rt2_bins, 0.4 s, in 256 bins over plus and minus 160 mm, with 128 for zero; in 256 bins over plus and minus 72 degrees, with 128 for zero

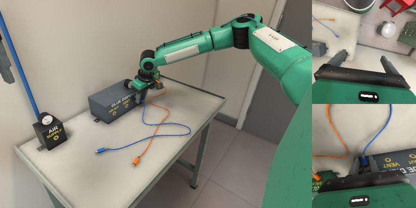R 692 -391 48, 24 -2 -97, 6 100 0, 30. L 584 170 391, 0 0 -100, 0 100 0, 110. Base. Camera 202 221 544, 46 -69 -56, -83 -56 3

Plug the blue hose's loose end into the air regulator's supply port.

0 109 170 150 128 128 151 185 128 128 128 128 128 128 0 128 128 128
